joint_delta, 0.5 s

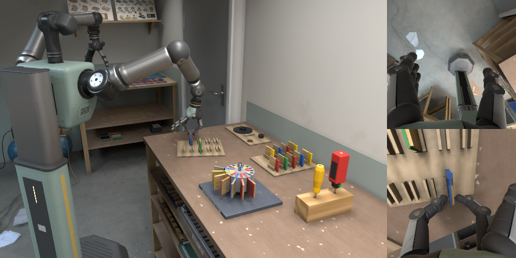R joints -38 124 10 99 -52 29 5, 455 -474 68, -8 14 -99, -43 89 16, 15, tips 0 -17 145, 23 103 129, 0 16 146, -23 103 129. L joints 141 12 -144 65 -84 60 -149, 606 239 375, 0 0 -100, 0 -100 0, 126, tips 0 76 145, 23 -74 147, 0 -74 147, -23 -74 147. Torso joints 730. Base. Camera -987 -1121 678, 86 38 -35, 40 -92 -1

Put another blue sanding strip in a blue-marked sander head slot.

R501500500501500499500485t500507500i500501499m500489498r500501499 B500500500
